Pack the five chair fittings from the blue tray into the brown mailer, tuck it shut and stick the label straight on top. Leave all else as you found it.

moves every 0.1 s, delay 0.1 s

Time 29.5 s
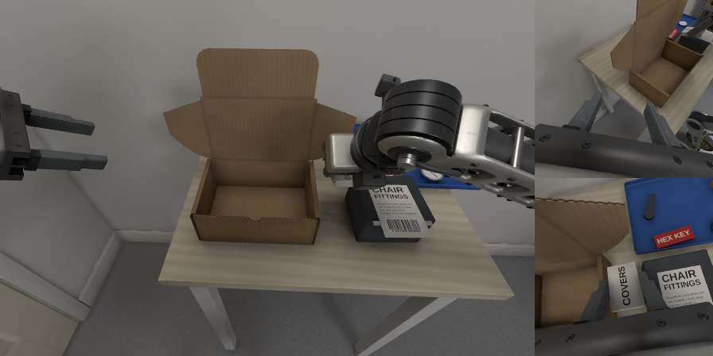C546 R530578331499584555600501500044e601554285 L436559326558562553553521418064e384573247 E502546

R447500498497502500500e456474534
R448500499497501500500e454469529
R448500499497501500500e452474523 L500500500
R449503501497501500500e450487516
R450508504497501500500
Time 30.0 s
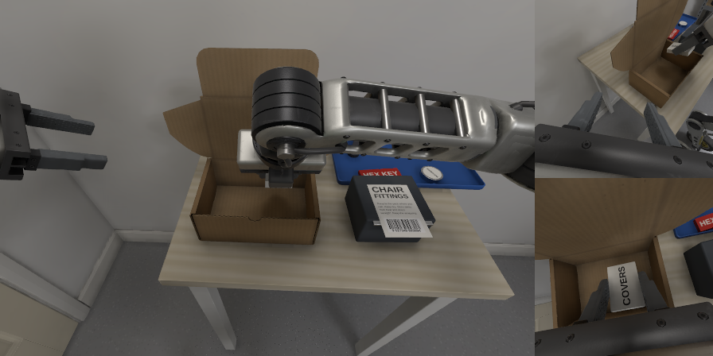C546 R502578330502587550600500497044e575542302 L437559326558562553553521418064e384573247 E502546

R459519508497501500500
R473533514
R487541517500500501500
R497541516
R501534512
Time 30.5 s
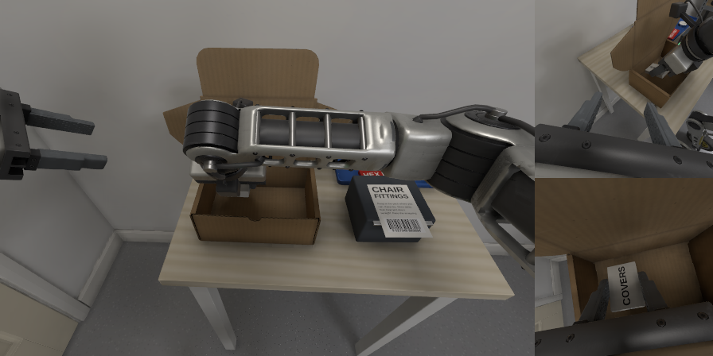C546 R486593336503588547600499495044e557546304 L436559326558562553553521418064e384573247 E502546

R501525507
R501519502
R501516500
R501512500
hold
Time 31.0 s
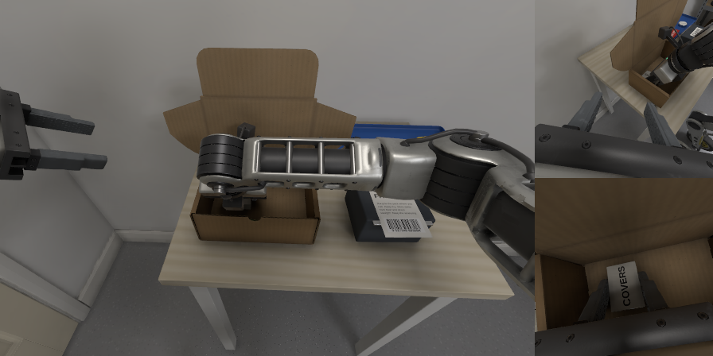C546 R486604339502588547600500496044e557552303 L436559326558562553553521418064e384573247 E502546

hold
hold
hold
R500502501499500500530
hold
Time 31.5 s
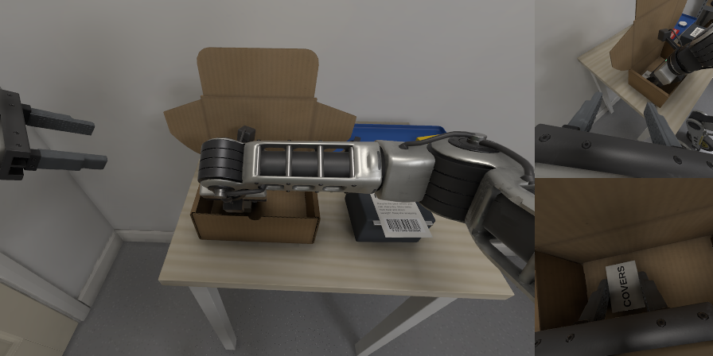C546 R486605339502588547600500496044e557553302 L436559326558562553553521418064e384573247 E502546

hold
hold
R500492497
R500479494
R500466490
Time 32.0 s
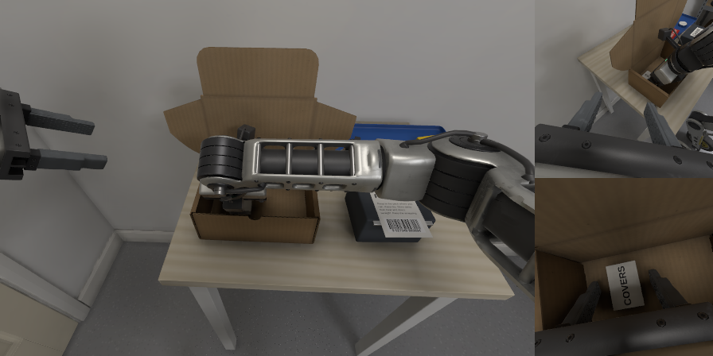C546 R486603338502588547600500496074e557552302 L436559326558562553553520418064e384573247 E502546

R501457486
R507455486500501500500
R519458489501501500500
R533470494502501500500
R545487500502501499500
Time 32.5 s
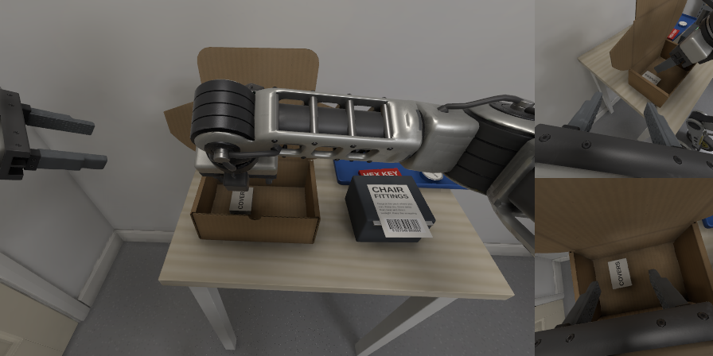C546 R492581332502588548600500495074e561543304 L437559326558562553553520418064e384573247 E502546

R551499505502501499500
R553503507503501500500
R552504506503500500500
R552504506503501499500
R552503508503501499500
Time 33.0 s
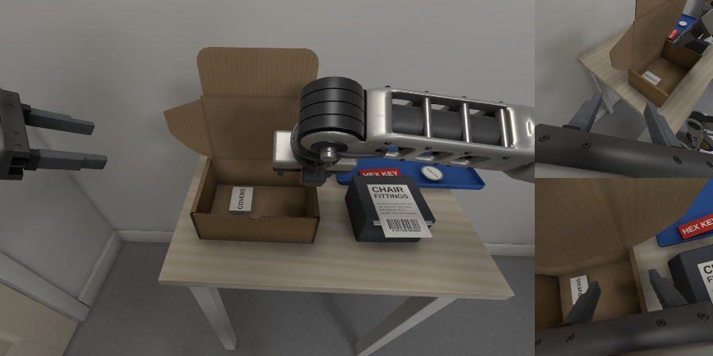C546 R520581334503585552600500494074e587542298 L436559326558562553553520418064e384573247 E502546

R552503508503501499500
R552503509504501499500
R552504510505502500500e537493465
R552503513506502500500e534494463
R551503515507503499500e529497464
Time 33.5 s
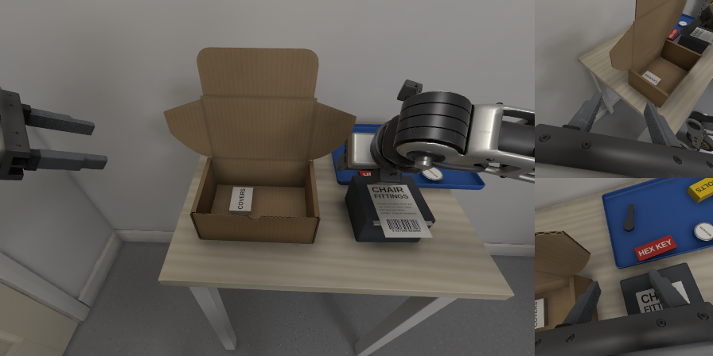C546 R548583339505581559600500491074e610541281 L436559326558562553553520418064e384573247 E502546

R551506516508503499500e524497465
R550509516507502499500
R549511514506502499500
R549514513506502500500
R547515513505502500500
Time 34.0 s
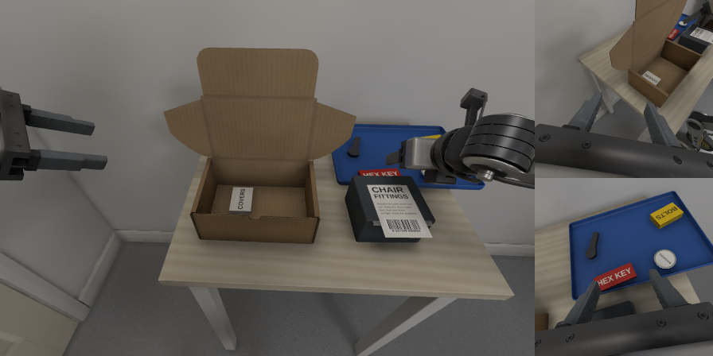C546 R575587347509573568599500487074e622540262 L436559326558562553553520418064e384573247 E502546

R545515512504502499500
R537513510504501499500
R528510506
R517506504502501500500
hold
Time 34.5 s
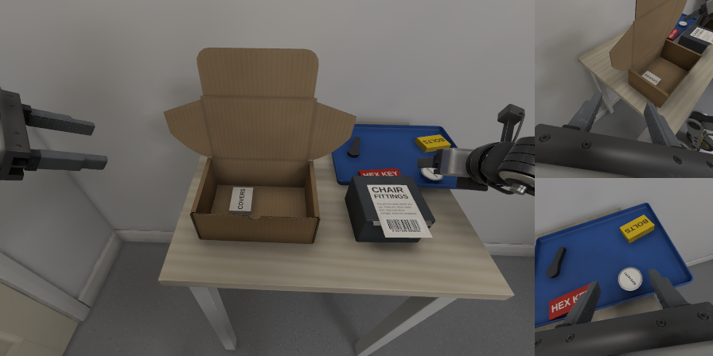C546 R595594352511568573599500485074e626540252 L436559326558562553553521418064e384573247 E502546

R501500500500500500500
hold
hold
R500508507
R502515513
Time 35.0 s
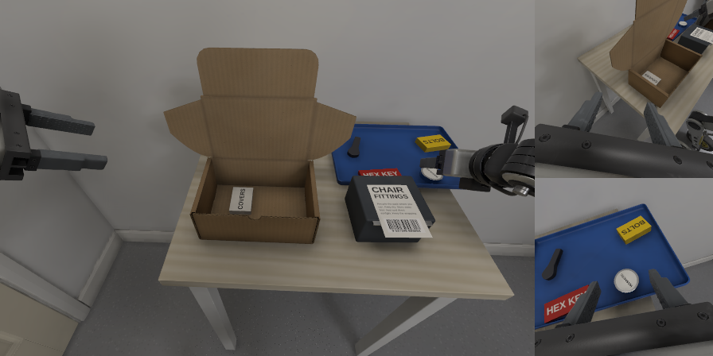C546 R596595352511567573599500485074e626540252 L436559326558562553553521418064e384573247 E502546

R503519512
R502518508501500500500
R501516504
R500513502
R500507500
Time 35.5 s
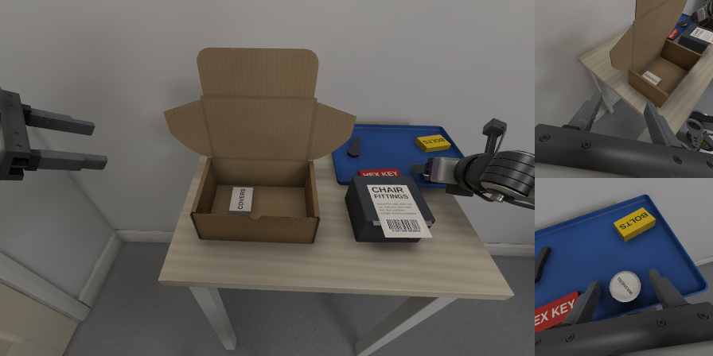C546 R597604357511567573599500485074e624544256 L436559326558562553553521418064e384573247 E502546

Re500497502
hold
hold
R500500500500500500497
hold
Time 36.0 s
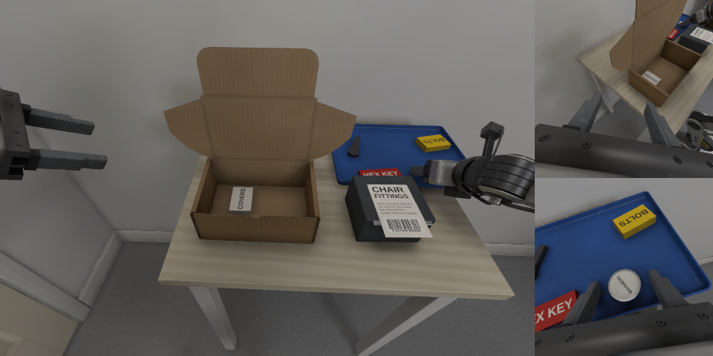C546 R597605357511567573599500485074e624543257 L436559326558562553553520418064e384573247 E502546

R500500500500500500497
hold
R500500500500500500497
hold
R500500500500500500497
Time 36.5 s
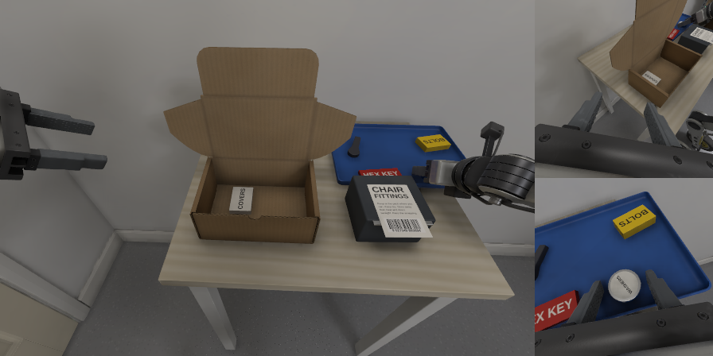C546 R597605357511567573599500485065e624543257 L436559326558562553553521418064e384573247 E502546

hold
R500500500500500500497
hold
R500500500500500500497
hold
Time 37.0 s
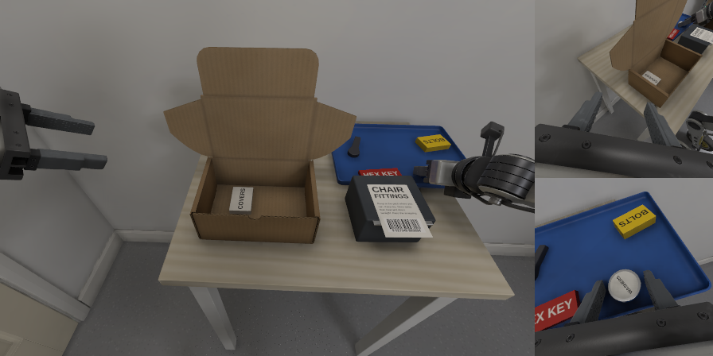C546 R597605357511567573599500485056e624543257 L436559326558562553553521418064e384573247 E502546

R500500500500500500497
hold
R500500500500500500497
hold
R500500500500500500497
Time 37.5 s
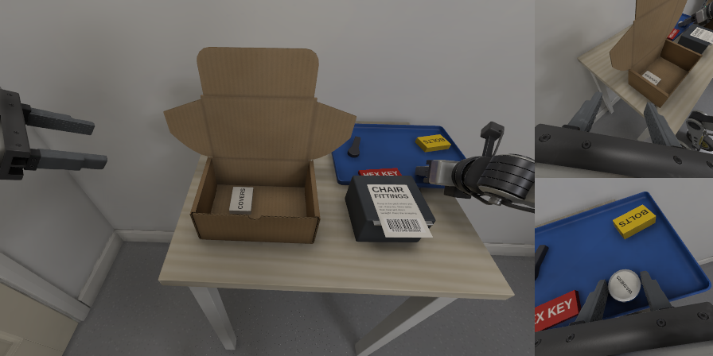C546 R597605357511567573599500485050e624543257 L436559326558562553553521418064e384573247 E502546

hold
R500500500500500500497
hold
R500498500500500500497
R500485498
R498470495
R488460490498500500500
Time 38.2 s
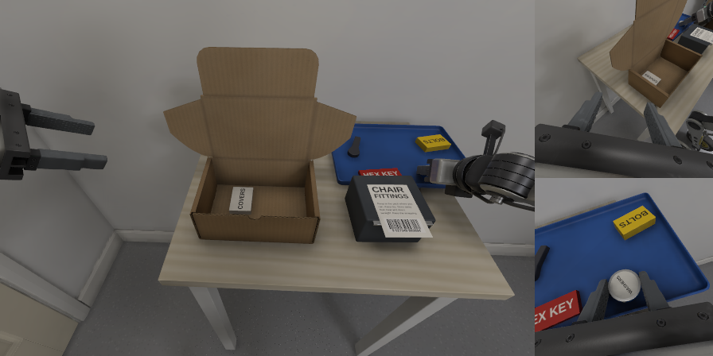C546 R597602357511567573599500485046e624543256 L436559326558562553553520418064e384573247 E502546

R475459486497500500500
R463466483495499500500
R455475482494498500500
R450481480493498501500
R449484479493499501500e490495526
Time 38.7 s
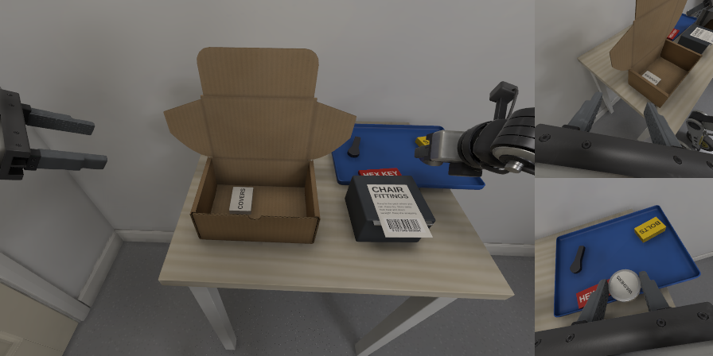C546 R582584349510572569599499486046e624538257 L436559326558562553553521418064e384573247 E502546

R450488478493498501500e485495530
R449491477493498501500
R448494478493498501500
R446496481493498501500
R445499485493498501500
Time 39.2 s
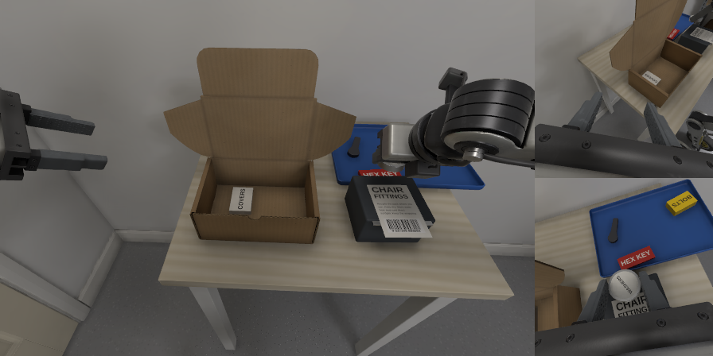C546 R554578337507580559599500490046e616537274 L436559326558562553553521418064e384573247 E502546

R445500488494498501500
R445501491495499500500e456500538
R444502494496499500500
R444504496496499501500
R446509499496499501500
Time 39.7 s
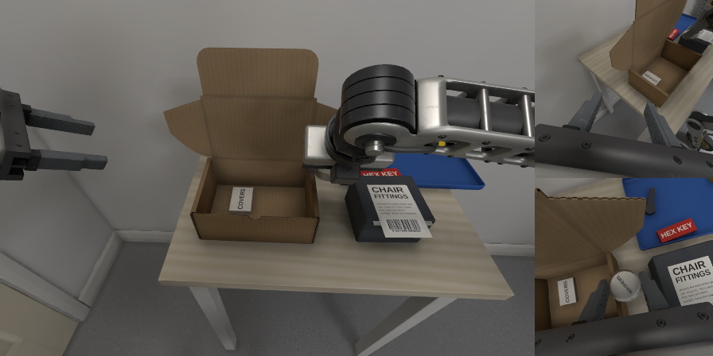C546 R524578331505586551600499492046e593539295 L437559326558562553553521418064e384573247 E502546

R457523506497499501500
R471536513498499500500
R487542516
R497542516
R501534511
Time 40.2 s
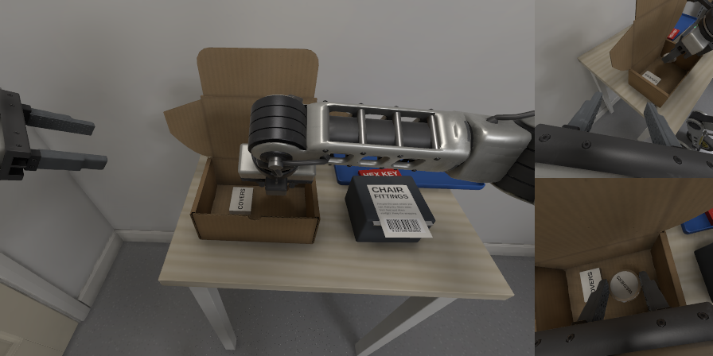C546 R505591335504589546600499493046e574546302 L436559326558562553553521418064e384573247 E502546

R501525506
R501519502
R500515500
R501509500
hold
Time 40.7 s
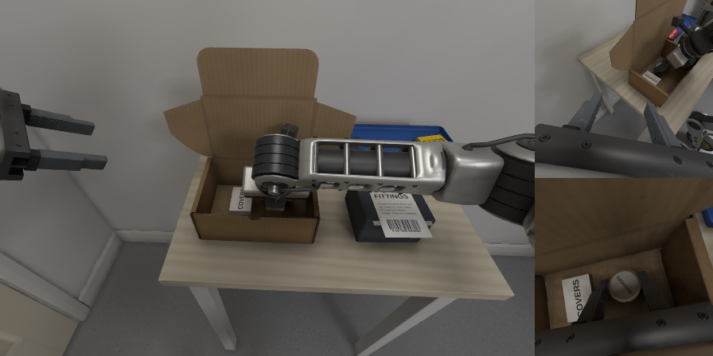C546 R505605338503588547600500494046e574552300 L436559326558562553553521418064e384573247 E502546

hold
hold
R500501500500500500528
hold
R500500500
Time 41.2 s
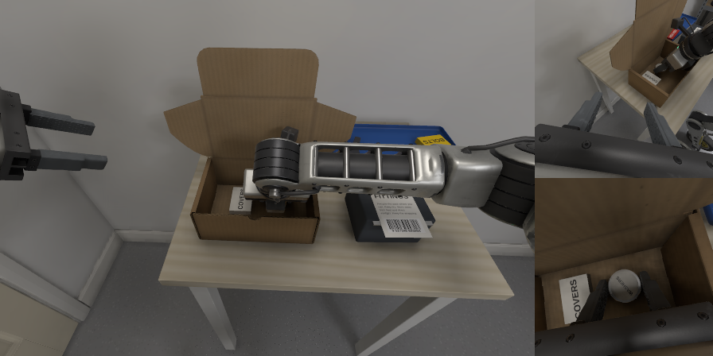C546 R505606338503588547600500494063e574553300 L436559326558562553553520418064e384573247 E502546

hold
R500491498
R499478493
R499464489e502481505
R500454486
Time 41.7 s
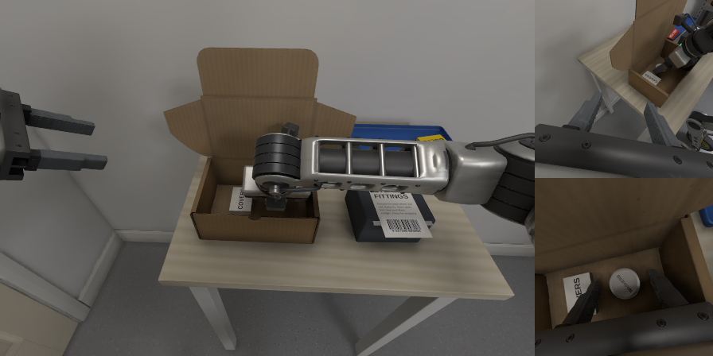C546 R505602337503588547600500494074e574551300 L436559326558562553553520418064e384573247 E502546

R509453487499500500500
R524460490498499500500
R539475497498498500500
R549492504498498500500
R554501508498498500500
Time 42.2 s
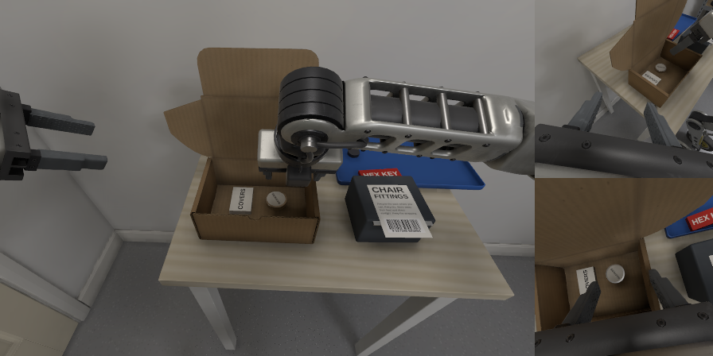C546 R514581332502589545600500496074e584540299 L436559326558562553553521418064e384573247 E502546

R554504509497497500500
R554503511497497500500
R553502513497496500500
R551504517497496499500
R548510522497496499500
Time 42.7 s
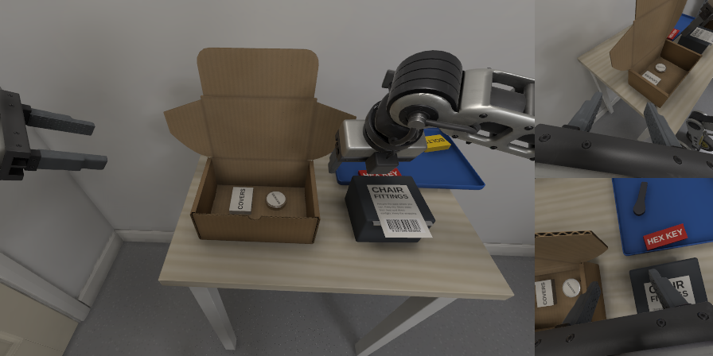C546 R543581337499591541600500501074e608539283 L436559326558562553553520418064e384573247 E502546

R541517527497497500500
R533522530496497500500e503502496
R525522527497497500500
R518517521498498500500
R510511513
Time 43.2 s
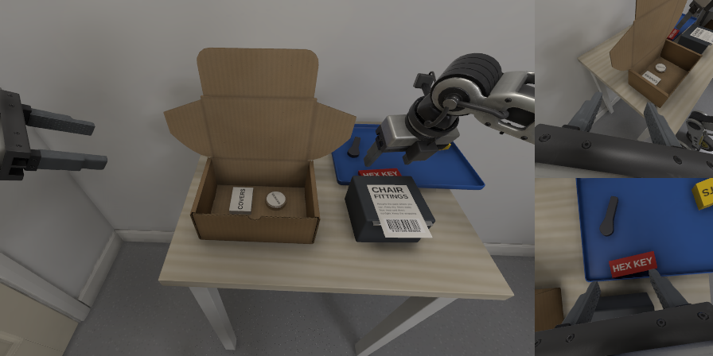C546 R564590350497594535600501508074e613540277 L436559326558562553553520418064e384573247 E502546

hold
R501501501
hold
hold
R500500500500500499536
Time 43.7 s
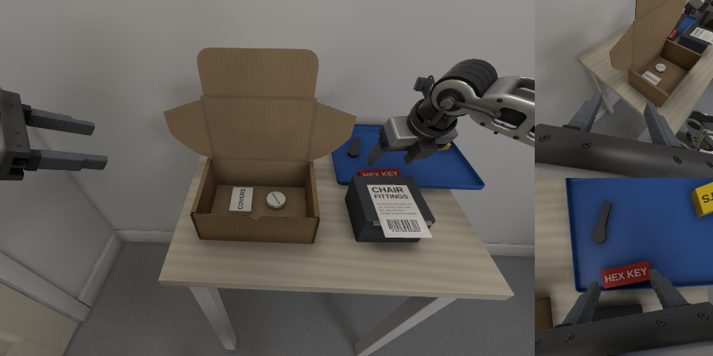C546 R567593354497594534600501508074e612541278 L436559326558562553553521418064e384573247 E502546

hold
hold
hold
R499505501
R499515504
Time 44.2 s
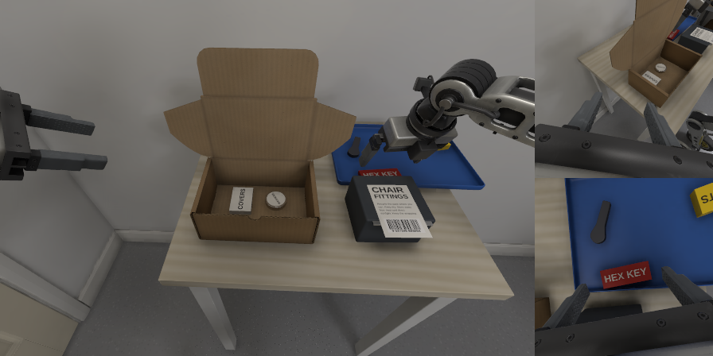C546 R567593354497594534600500508110e612541278 L436559326558562553553521418064e384573247 E502546

R500522506
R501523505
R500520503
R500516501
R500511500
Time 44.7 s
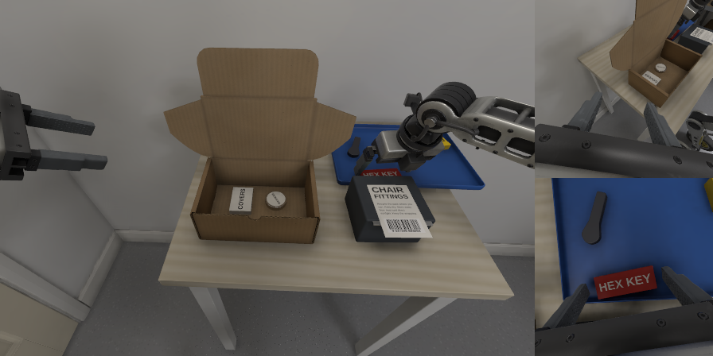C546 R567603356497594534600500508110e610545279 L436559326558562553553521418064e384573247 E502546

hold
R500501500
hold
hold
R500500500500500500497
hold
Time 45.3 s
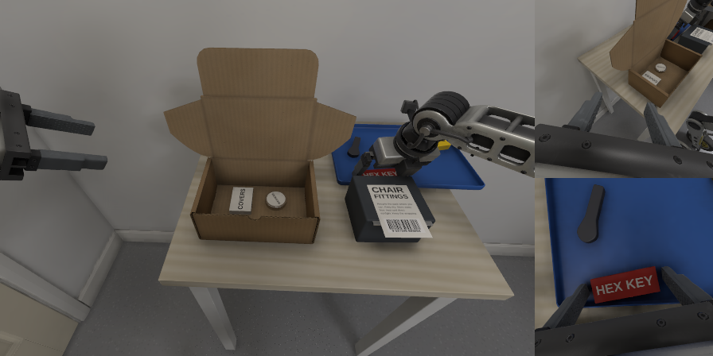C546 R567606356497594534600500508110e610546279 L436559326558562553553521418064e384573247 E502546

R500500500500500500497
hold
R500500500500500500497
hold
R500500500500500500497
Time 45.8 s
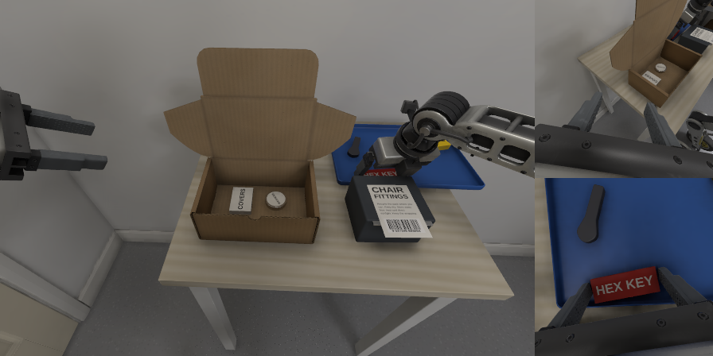C546 R567606356497594534600500508101e610546279 L436559326558562553553521418064e384573247 E502546

hold
R500500500500500500497
hold
R500500500500500500497
hold
R500492499500500500497
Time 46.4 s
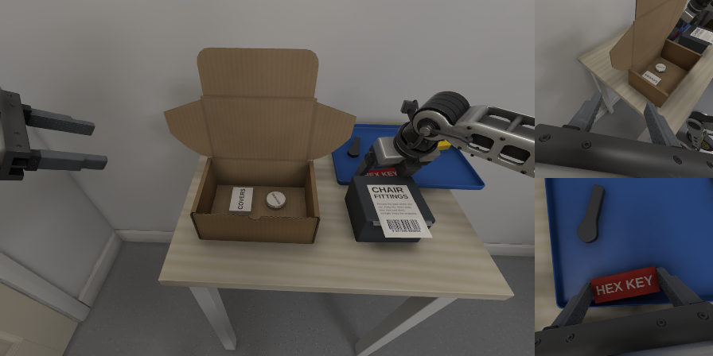C546 R567606356497594534600500508094e610546279 L436559326558562553553521418064e384573247 E502546

R500477498
R499462494500500500497
R497453487500501500500
R493453477500502500500
R488457469499503500500
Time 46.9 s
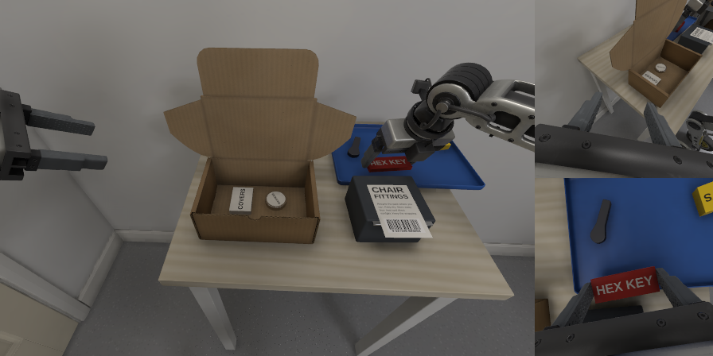C546 R566592353498594534600500508093e612541278 L436559326558562553553521418064e384573247 E502546

R478468466499503500500e504484498
R465480467500503500500e497490506
R455491472500503500500
R449500479500503500500
R447506484500502500500
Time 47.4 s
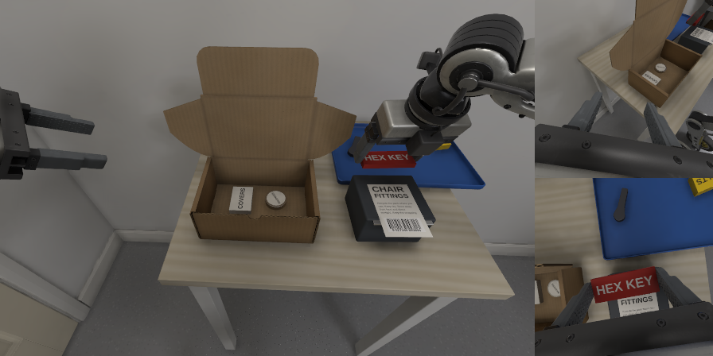C546 R551576337499594535600500502093e612535279 L436559326558562553553520418064e384573247 E502546

R446508487500502500500
R445505490500502500500
R444503492500502501500
R444501495500502501500
R445500498499502500500
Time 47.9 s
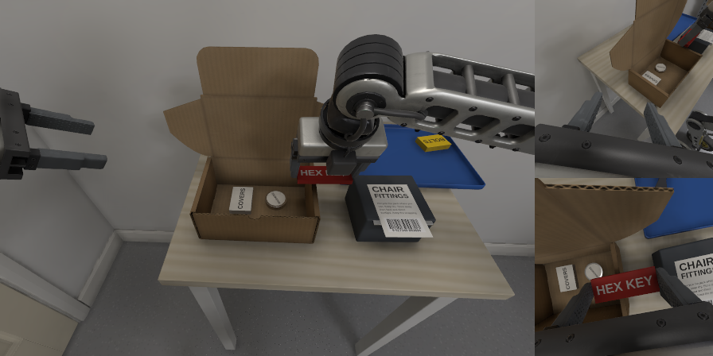C546 R522579330501594535600500498093e591538296 L437559326558562553553521418064e384573247 E502546

R448506502500502500500
R453518505500502500500
R467530508
R485538512
R497538511
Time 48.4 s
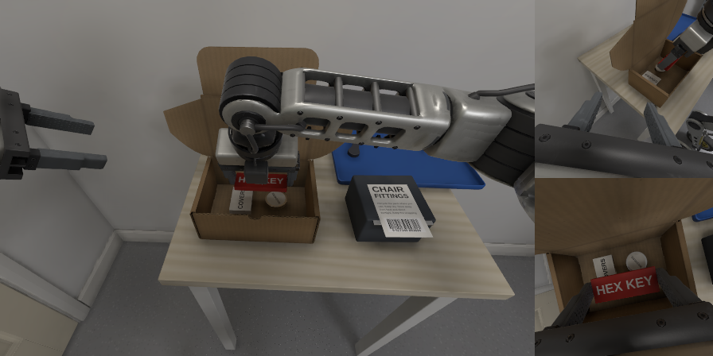C546 R496586332503594534600499494093e566541304 L437559326558562553553521418064e384573247 E502546

R501530507
R501522503
R501518501e502506498
R501512500e501502499
hold
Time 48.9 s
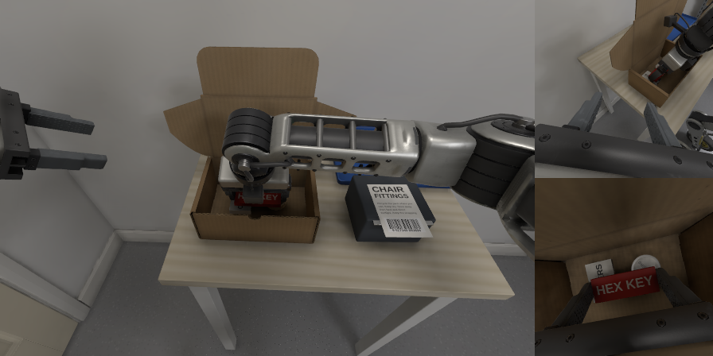C546 R495601335502594534600499494093e565548303 L436559326558562553553520418064e384573247 E502546

R500501500
hold
hold
R500500499500500500512
hold
hold
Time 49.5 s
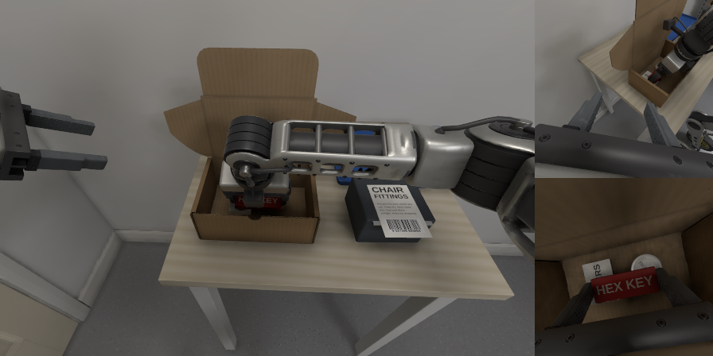C546 R495603335502594534600500494104e565548303 L436559326558562553553520418064e384573247 E502546

hold
R500492499
R500479496
R501465493
R503455490
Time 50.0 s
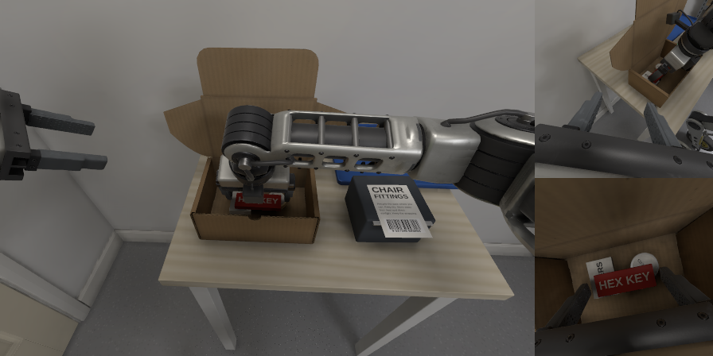C546 R495597334502594534600500494105e565546303 L436559326558562553553520418064e384573247 E502546

R514457491501500500500
R530467496502499500500
R544481500503498500500
R550494503504498500500
R552502505504498500500
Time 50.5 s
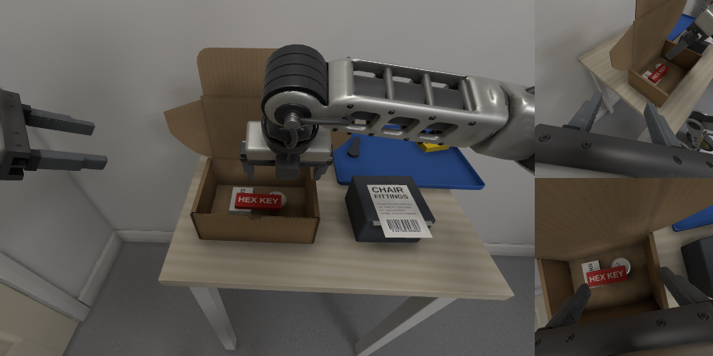C546 R510580331501592538600500496105e578538302 L436559326558562553553521418064e384573247 E502546

R552505506504498500500
R552504508504498500500
R552504509504498500500
R552505512505498501500
R551506515505498501500
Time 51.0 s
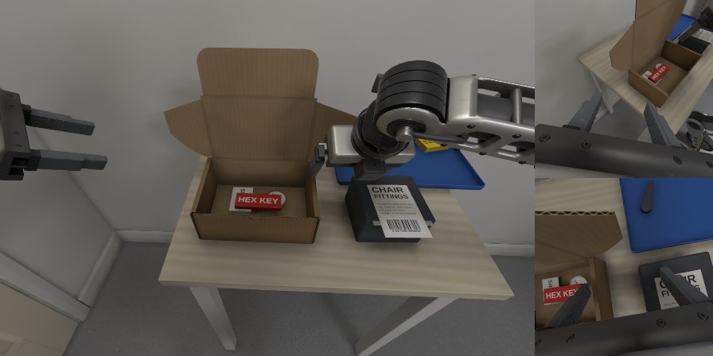C546 R539582335499589545600501500105e604539287 L436559326558562553553520418064e384573247 E502546

R550506518505497500500e529496465
R548506522506497500500
R546506526507497500500
R544507530507496500500
R542507532508496500500
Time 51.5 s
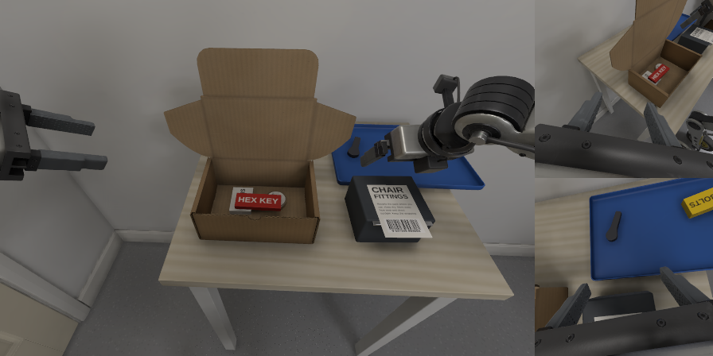C546 R565585347495583555600501506105e619538268 L436559326558562553553521418064e384573247 E502546

R541508532508497500500
R541508532507497501500
R542508532507496501500
R542507532507497500500
R542508532507497500500
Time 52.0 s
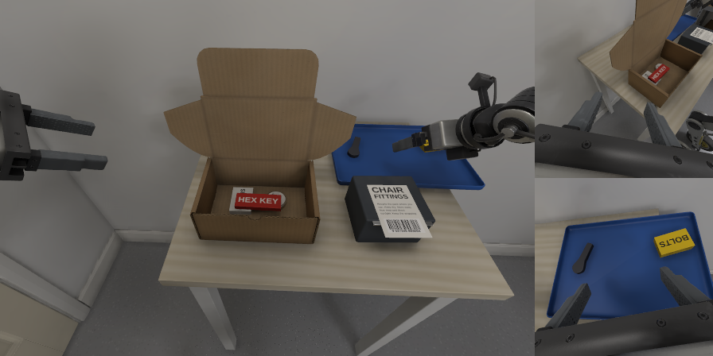C546 R588590364490575565599501513105e622540262 L436560326558562553553520418064e384573247 E502546

R540508531506497501500
R538508528506497501500
R532506524505498500500e492505513
R524504518504499500500
R514502511503499500500
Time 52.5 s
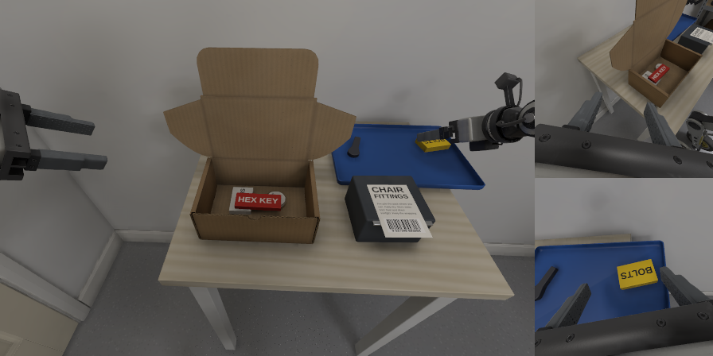C546 R608593379487568572598500518105e619543267 L436559326558562553553521418064e384573247 E502546

R505502504
R501500501
hold
hold
R498508506500500500481
R497515512
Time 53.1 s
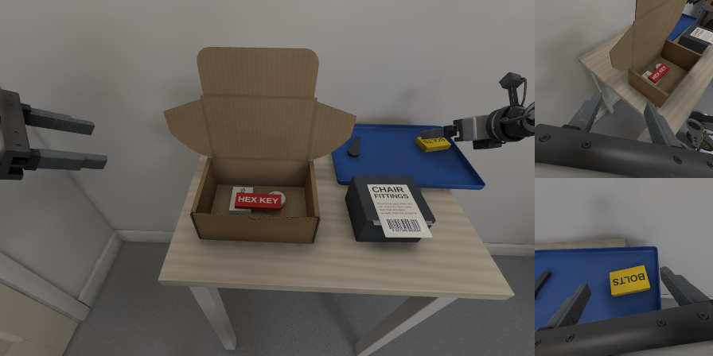C546 R611594381486567573598500519105e617544269 L436559326558562553553521418064e384573247 E502546

R497517513499499500500
R499514509
R499510505
R499508502
R500507501
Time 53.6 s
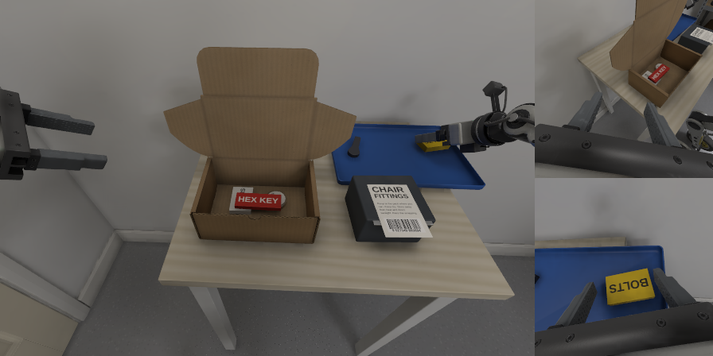C546 R610601386485567573598500520086e612548276 L436559326558562553553521418064e384573247 E502546

R501507500
R500507500
R499506500
hold
hold
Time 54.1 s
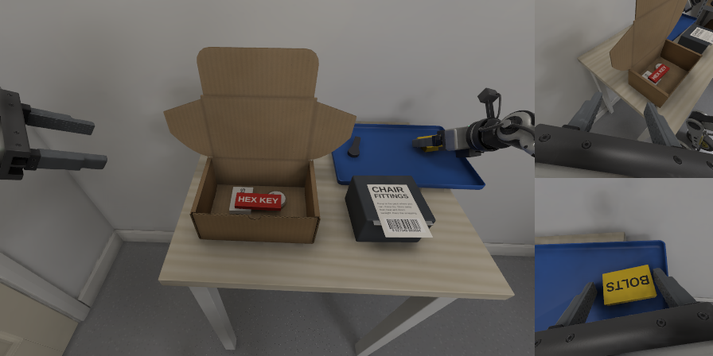C546 R609605386485567573598500520086e611550276 L436559326558562553553521418064e384573247 E502546

hold
R501500500500500500497
hold
R500500500500500500497
hold
